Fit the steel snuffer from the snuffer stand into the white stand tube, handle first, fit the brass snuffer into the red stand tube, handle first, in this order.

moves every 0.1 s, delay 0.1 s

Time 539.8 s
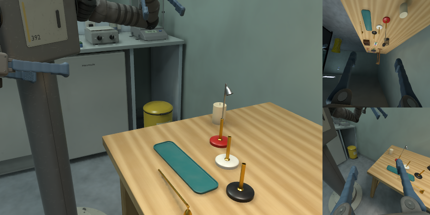C523 R435552424557533575582472450124e345588406 L509524510537554424591494540124e489540625

hold
L502504497502502499500
L504510491506506497493
L507516486510510494500
L508521483513513492493
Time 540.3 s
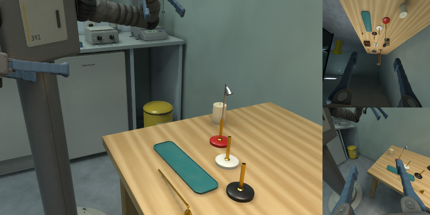C523 R435552424557533575582472450124e345588406 L510527507534558426593488534112e491539623

L509523481515515491500
L509524480516516490493
L509524480517517490500
L509523480517517490494
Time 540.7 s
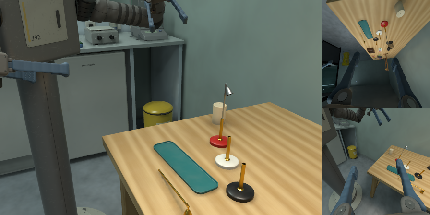C523 R435552424557533575582472450124e345588406 L512534502529566430595475516103e496538616

L508523480517517490500
L508523480517516490493
L508524480517516490500
L508523480517516490493
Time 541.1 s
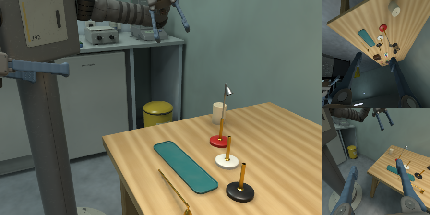C523 R435552425557533575582472450124e345588406 L515541495525575439593464493090e501535607

L509523480517517490500
L508523480517517490494
L508523481517517490500
L508523480516516490493
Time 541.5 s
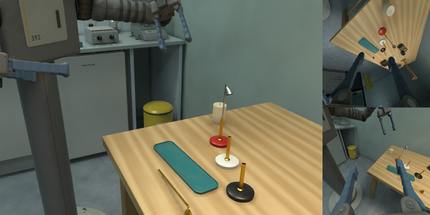C523 R435552425557533575582472450124e345588406 L518548489523583449585458469077e506531597

L509523481516516490500
L509523480516516490493
L509523480517516490500
L509523480517517490494
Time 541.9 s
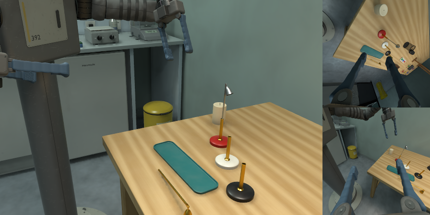C523 R435552425557533575582472450124e345588406 L520556483524589460573457447063e509527587

L510522480517517490500
L510522481517517490493
L510522481517516490500
L510522481516516490493
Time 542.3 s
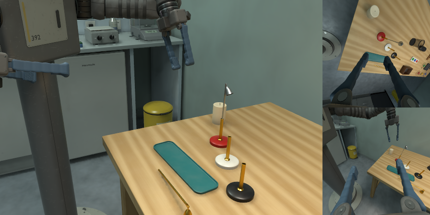C523 R435552425557533575582472450124e345588406 L523563476527592473557462427050e511522575

L510522481516516490500
L511522481516517490494
L512522481517517489500e498492462
L512523481517517489500e497491462
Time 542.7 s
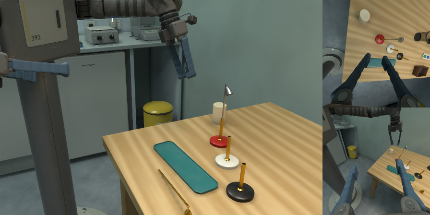C523 R435552425557533575582472450124e345588406 L527570470533593484538471412037e511519564

L513522482517517489500e495485462
L514522482516516490500e494484463
L515521483516516490500e493488464
L517522483516516490500e492491464
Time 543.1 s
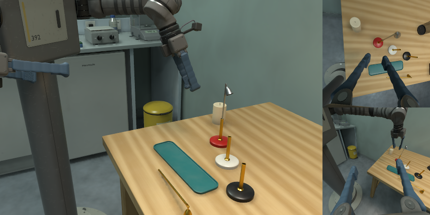C523 R435552424557533575582472450124e345588406 L531577464542591494519485403037e509514552

L519522484515515491500e491492466
L522522486512512493500e492496471
L521519489508508495500
L519515492504505497500
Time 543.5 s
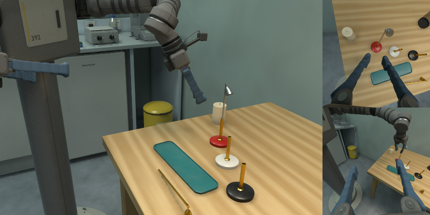C523 R435552424557533575582472450124e345588406 L537584460549587501504499400037e506513542

L513510495
hold
hold
hold
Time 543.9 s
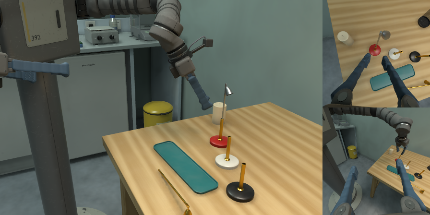C523 R435552424557533575582472450124e345588406 L540587458550587501502500400037e506514540

hold
L511505502
L521511502500500500495
L530516503
L532517503500500500490
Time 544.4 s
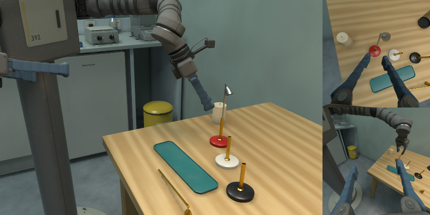C523 R435552424557533575582472450124e345588406 L546589459550587501502500400033e506516540

L529515502
L524512502500500500495
L518508501
L513506501
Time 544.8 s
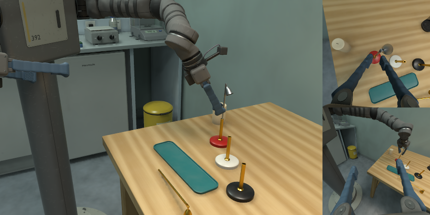C523 R435552424557533575582472450124e345588406 L553593460549587501502500400022e506520539

hold
L504502500
hold
L501500500500500499478
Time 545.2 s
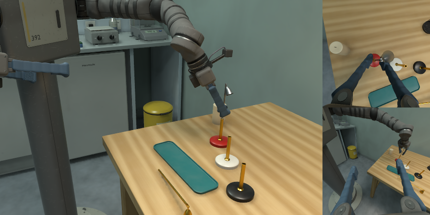C523 R435552424557533575582472450124e345588406 L556595460549587501502500400022e506521539

L500500500
hold
hold
hold
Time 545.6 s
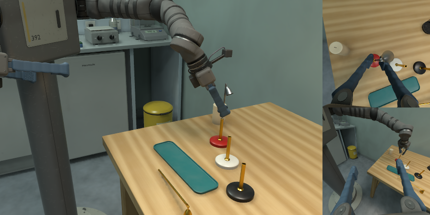C523 R435552424557533575582472450124e345588406 L556595460550587501502500400003e506521539

hold
hold
hold
L500489500
L500477499
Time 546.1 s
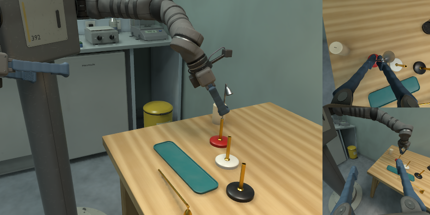C523 R435552424557533575582472450124e345588406 L556594460550586501502500400003e506520539

L500462500
L500453500
L500446500500500501500
L500443498500501501500
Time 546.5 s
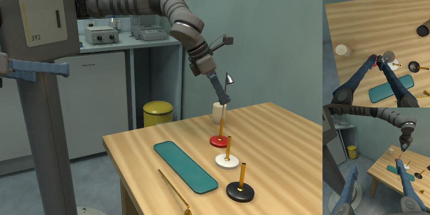C523 R435552424557533575582472450124e345588406 L556581460550586501502500400003e506512540

L500445488500505501500e496473497
L499449476500511500500
L499462460500517500500
L499475446499521499500
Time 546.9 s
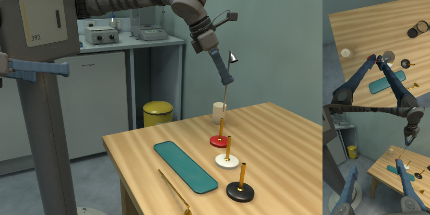C523 R435552425557533575582472450124e345588406 L556565454549587496493500400003e504505537

L499490439499523499500
L499500438499523499500
L499509449499518499500
L499515462499512499500
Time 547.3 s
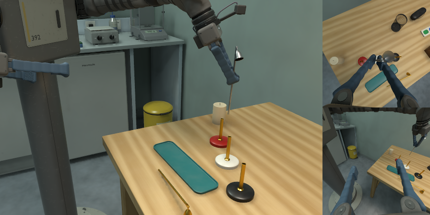C523 R435552424557533575582472450124e345588406 L555563435547587485470500405003e498507524

L500516477
L500515489
hold
L500505499
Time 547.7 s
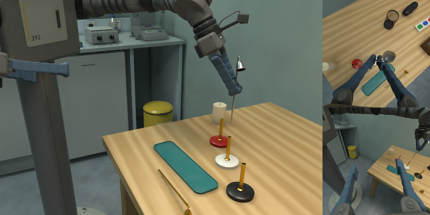C523 R435552424557533575582472450124e345588406 L555567430547586482465499406003e496510520

hold
hold
hold
hold
L500505500499500500500
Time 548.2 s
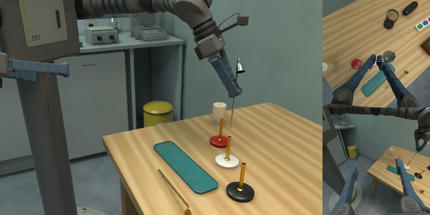C523 R435552424557533575582472450124e345588406 L555568430547586482465499406003e496511520

L500510501
L500515501
L500517501
L500516500
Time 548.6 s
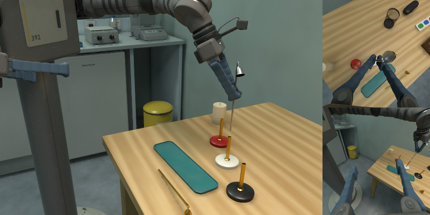C523 R435552424557533575582472450124e345588406 L555572430547586481465499406003e497513521

L500514500
L500513500
L500511500
hold
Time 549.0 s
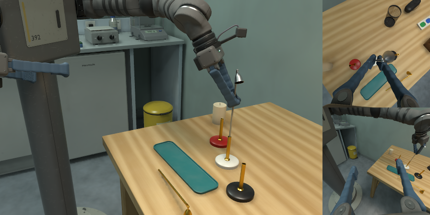C523 R435552424557533575582472450124e345588406 L555576430547586481465499406003e497515521

L500504500
hold
hold
hold
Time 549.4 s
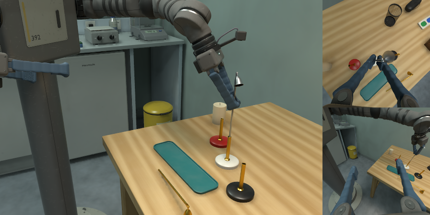C523 R435552424557533575582472450124e345588406 L555577430547586481465499406003e497516521

L500509500
L500519500
L500531500
L500537500
L500537500
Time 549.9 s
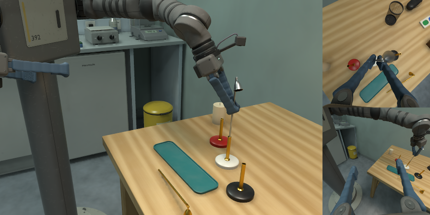C523 R435552424557533575582472450124e345588406 L555583430547586481465499406003e497520521

L500533500e498523499
L500524500
L500517500
hold
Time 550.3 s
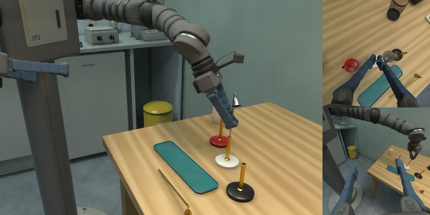C523 R435552424557533575582472450124e345588406 L555593430547586481465499406003e496526520

L500505500
hold
hold
hold
hold
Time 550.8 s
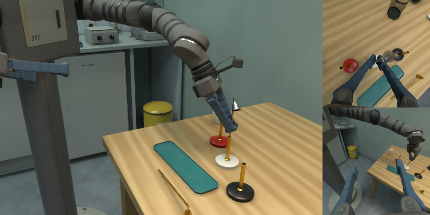C523 R435552424557533575582472450124e345588406 L555595430547586481465499407003e496527520

L500501500500500500519
hold
hold
hold
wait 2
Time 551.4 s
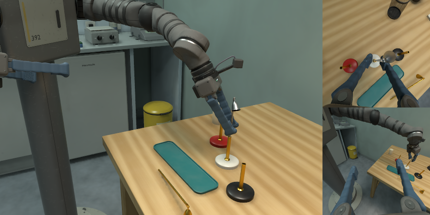C523 R435552424557533575582472450124e345588406 L555595430547586481465499407025e496527520

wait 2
R510504497503502505500 L490495503500500500512
R520507493506503510494 L481489509
R530507491509505515500 L474482522
R535505491511506519488 L473477536
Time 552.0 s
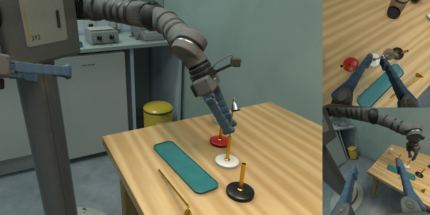C523 R439553423557533575582479447124e348587404 L552593431547586481464499407025e499524525

R538501492511507521500e536491487 L478473548
R539499493511508522483 L485472557
R540496494510508523500 L492472561
R540494495509508524494 L497473564
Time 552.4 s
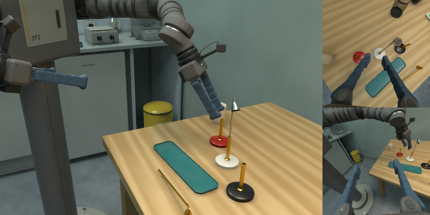C523 R450554421554536576580505440107e360583399 L545585445548586480464498407037e507516543

R540493495508508524500 L500474565
R540492496507509524494e543478487 L502474565e508484565
R540491496506509524500e544476489 L503474565
R541491495505510524495 L504475565
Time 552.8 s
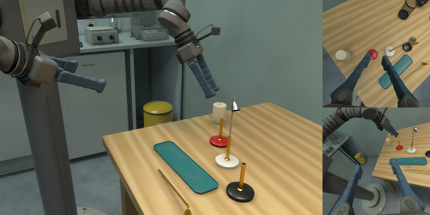C523 R463552419550543575570531436095e373576394 L545576465548586480464498407037e510510564

R541492495504510524500 L506475565
R541493494503511524494 L506476565
R541494493502512523500 L507478561
R541496492501512523494 L506481555
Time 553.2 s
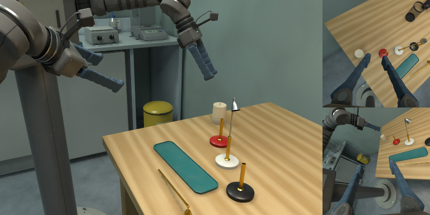C523 R476549418545552573552551431084e387566391 L547569486547586480464498407037e509506584

R541499491500513523500e540466498 L505486544
R541502489499514522494e539467501 L505490533
R539507487498515522500e536468503 L503495520
R537511485497516521494e533469504
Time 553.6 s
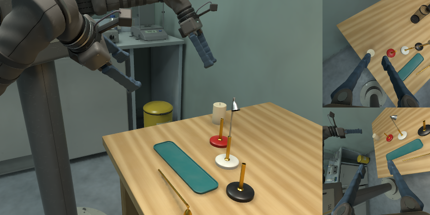C523 R489549415540562567528561426072e399555391 L549564499547586480464498407037e506505595

R534516483496516521500e530472505
R531520482496517520495e526475506
R527524481496518519500e520477504
R523528480495519518494e516481504
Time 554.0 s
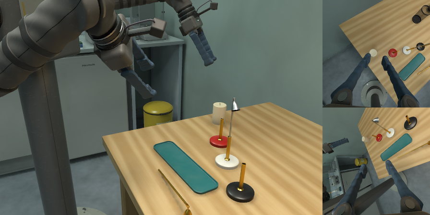C523 R500554409535573559501563422061e408546392 L549564501547586481465499407037e506505596

R519530480495520517500e513484503
R516532480495520517494e511487503
R513532481495521516500e509489503
R511533481495521516494e507490502
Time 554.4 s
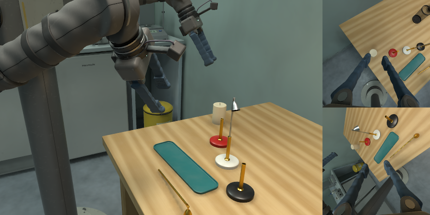C523 R506565403530583547469555423049e412542393 L549564501547586481465499406037e506505596

R509533481495522515500
R508534481495522514495
R506533482496522513500e506495503
R505533483496523513500e505496503
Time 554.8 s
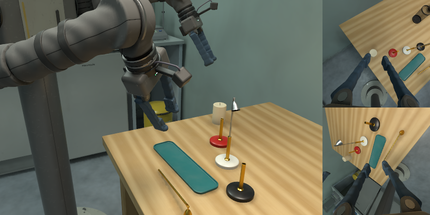C523 R509574397526589538446546429038e415540395 L549564501547586481465499406037e506505596

R504533484496523512500e506497504
R503534484496524512500e507499505
R503536484497524511500e508501507
R503538484497523511500
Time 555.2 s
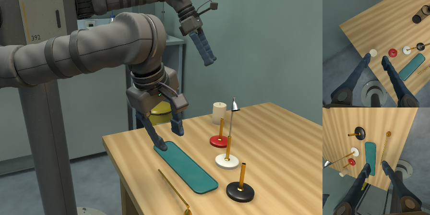C523 R510585392522593528424535444038e417539396 L549564501547586481465499406037e506505596

R503540486498519508500
R504540489499514506500e509506510
R503534492
R502525495499505502500
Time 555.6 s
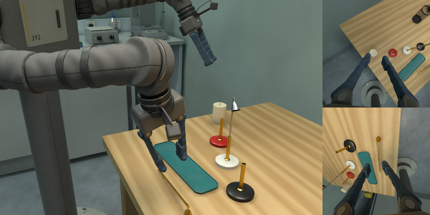C523 R511598388518596523412526461038e420541399 L549564501547586481465499406037e506505596

R502515498
hold
hold
R500501500
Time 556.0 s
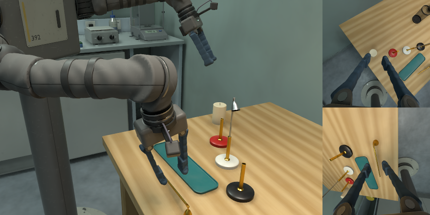C523 R512602387518596522411525463038e421541400 L549564501547586481465499407037e506505596

hold
hold
R501511503
R503522506500499500495
R505533509
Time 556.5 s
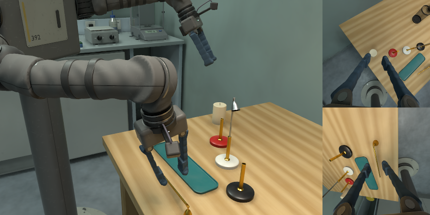C523 R512603388518596522411525463038e421543401 L549564501547586481465499407037e506505596

R506536510500499500490
R506532509
R505527508500500500485
R504520505
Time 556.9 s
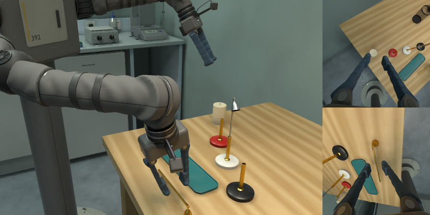C523 R513615391518596522411525462023e424546406 L549564501547586481465499406037e506505596

R503514503
R501509502
hold
hold
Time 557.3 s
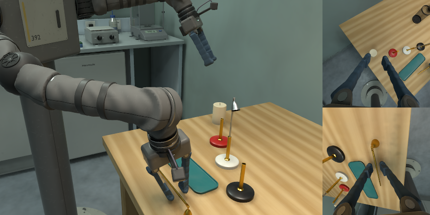C523 R514618392518596522411525462023e425547407 L549564501547586481465499407037e506505596

R500500500500500499477
hold
hold
hold
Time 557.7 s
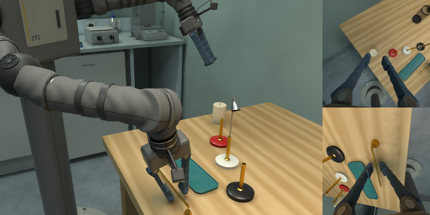C523 R514619392518596522411526462005e424548407 L549564501547586481465499407037e506505596

hold
hold
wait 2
R500492500
R500483500
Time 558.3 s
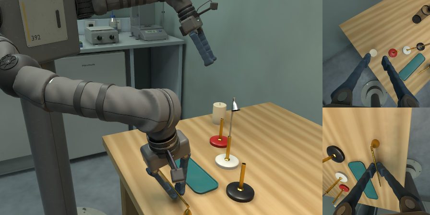C523 R514619392519596522411526462003e424548407 L549564501547586481465499407037e506505596

R500470500
R500464500
R500466500
R500474500
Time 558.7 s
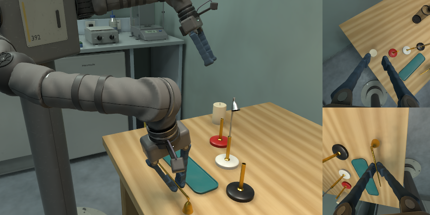C523 R514609392519596522411526462003e423544403 L549564501547586481465499407037e506505596

hold
R500493500
hold
hold
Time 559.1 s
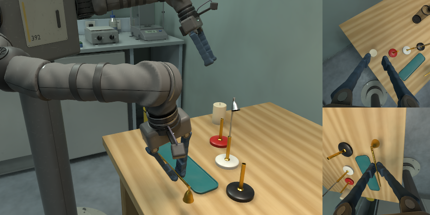C523 R514605392518596522411526462003e422543403 L549564501547586481465499407037e506505596

hold
R501491501499498498500
R502481502498496496500
R504467506497492491500
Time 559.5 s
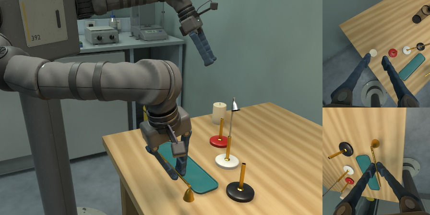C523 R514603392520596522412527461003e421542401 L549564501547586481465499407037e506505596

R507457510497488487500e481502483
R510452516496485483500
R512451520496484482500
R514452523495484481500
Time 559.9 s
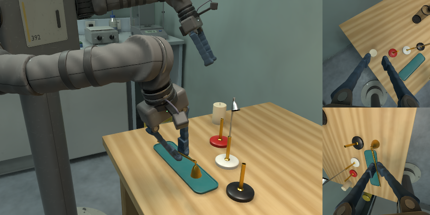C523 R517589396532593521424538447003e415543396 L549564501547586481465499407037e506505596

R516455526495484480500
R518458529494484480500
R519462531493484480500
R520466533493484480500
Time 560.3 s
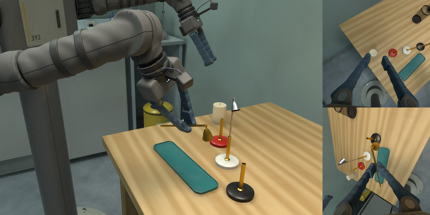C523 R523575404547586521444548433003e412544394 L549564501547586481465499407037e506505596

R520470534492485480500
R521473534492485479500
R521476535491485479500
R521479535491485479500
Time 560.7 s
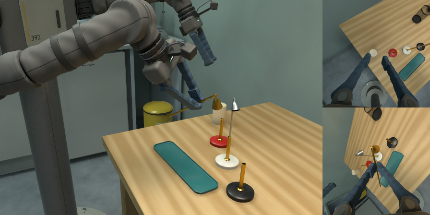C523 R529567415561576523467551420003e412547395 L549564501547586481465499407037e506505596

R520481535491486480500e503519510
R520484535491486480500
R520485534490486480500
R520487533489486480500
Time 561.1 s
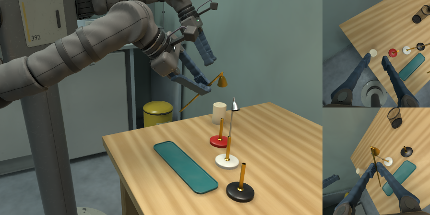C523 R536561426572564526491546412003e413553398 L549564501547586481465499407037e506505596

R520488534489486480500
R519490534489486481500
R519491533489486481500
R518493533489486481500
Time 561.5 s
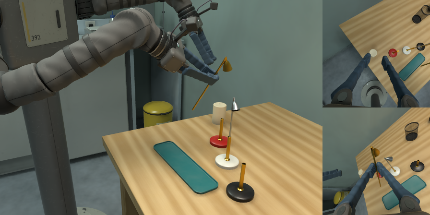C523 R542558437580552531513534407003e415557402 L549564501547586481465499406037e506505596

R518494532489486481500
R518495532488485481500
R518495533488485481500
R520496535488486481500
